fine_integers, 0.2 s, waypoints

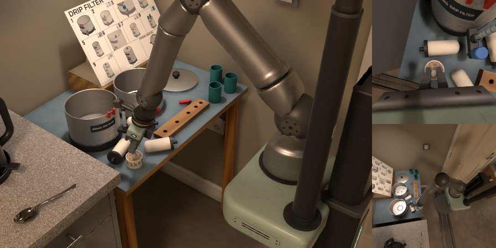R 523 105 849, 29 11 -95, 34 -94 0, 13. Base. Camera -284 891 1809, 48 -63 -61, -80 -60 -1
52330,10517,84871,-30042,-5216,-4727,1293,0,0,0

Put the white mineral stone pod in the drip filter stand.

52330,10516,86471,-30044,-5214,-4721,0,-1,20,0
